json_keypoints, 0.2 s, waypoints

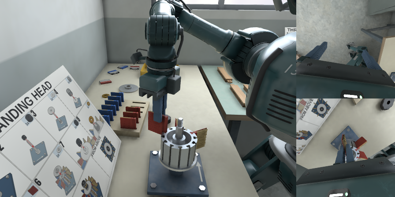R 387 -23 167, 0 -1 -100, -65 -76 1, 6. L -4 561 175, -1 0 -100, 84 -54 -1, 110. Base. Camera 472 428 449, -11 -88 -45, -99 12 0
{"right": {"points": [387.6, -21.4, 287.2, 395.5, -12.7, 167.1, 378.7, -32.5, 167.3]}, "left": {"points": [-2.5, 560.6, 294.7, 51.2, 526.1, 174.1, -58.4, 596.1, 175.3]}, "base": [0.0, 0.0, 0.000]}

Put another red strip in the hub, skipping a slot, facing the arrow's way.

{"right": {"points": [387.6, -21.5, 263.2, 393.5, -15.1, 143.1, 380.6, -30.3, 143.3]}, "left": {"points": [-2.3, 560.8, 294.8, 51.3, 526.3, 174.2, -58.2, 596.3, 175.4]}, "base": [-0.1, 0.0, 0.000]}
